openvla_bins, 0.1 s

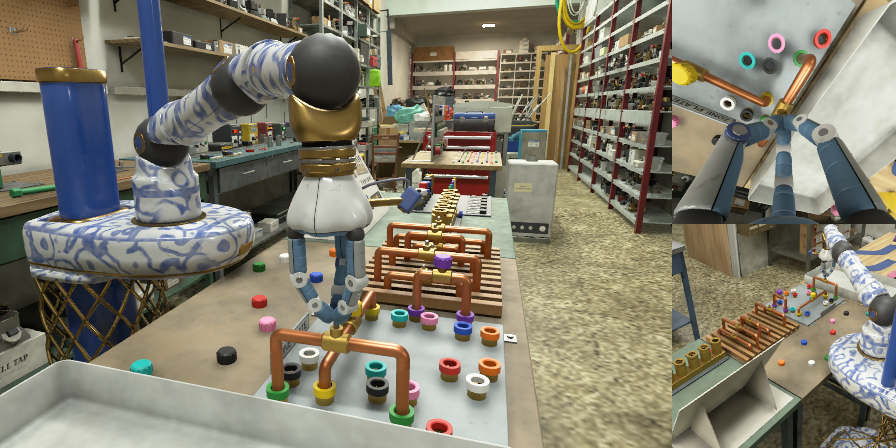R -2 93 522, 4 98 19, -32 20 -93, 0, tips 0 -8 147, 6 3 148, -6 3 148. Base. Camera 338, -1 -97 -24

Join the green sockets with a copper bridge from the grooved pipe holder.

128 132 129 128 128 128 0 128 128 128 128 128 128 128 128 128 128 128 128
